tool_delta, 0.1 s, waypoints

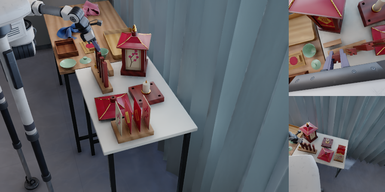R -246 897 1516, 40 91 12, 29 0 -96, 19. Camera 1090, 1 63 77, 100 -1 0

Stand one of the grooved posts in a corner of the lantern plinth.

R539500417500500500481
